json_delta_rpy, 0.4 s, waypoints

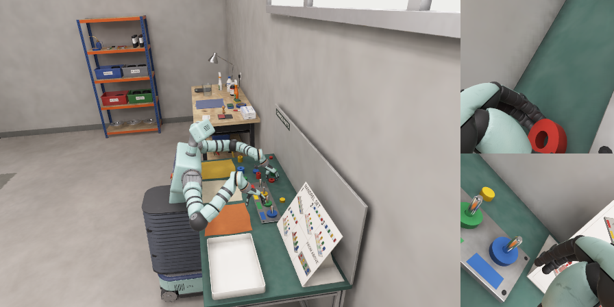R 439 -391 132, 0 0 -100, 100 0 0, 74, tips 12 -4 105, 18 82 106, 3 83 105. L 632 14 14, 0 0 -100, -92 39 0, 35, tips 13 -14 104, 18 -61 105, 3 -62 105. Base. Camera 189 -1733 1131, 8 89 -45, 99 -12 -4

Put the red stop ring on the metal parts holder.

{"right": {"position": {"x": 0.1, "y": 0.8, "z": 0.6}, "rotation": {"roll": -0.1, "pitch": -0.2, "yaw": -0.1}, "thumb": {"thumb_x": 0.1, "thumb_y": 0.2, "thumb_z": 0.0}, "index": {"index_x": 0.0, "index_y": -0.8, "index_z": 0.0}, "middle": {"middle_x": 0.1, "middle_y": -0.5, "middle_z": -0.1}}, "left": {"position": {"x": 0.1, "y": -0.1, "z": 17.9}, "rotation": {"roll": 0.3, "pitch": 0.0, "yaw": -0.4}, "grip": 0.25, "thumb": {"thumb_x": 0.9, "thumb_y": -13.2, "thumb_z": -2.1}, "index": {"index_x": -0.8, "index_y": 8.9, "index_z": -1.7}, "middle": {"middle_x": 0.2, "middle_y": 5.2, "middle_z": -1.3}}, "base": {"forward": 0.1, "left": -0.1, "turn_left": 0.0}}
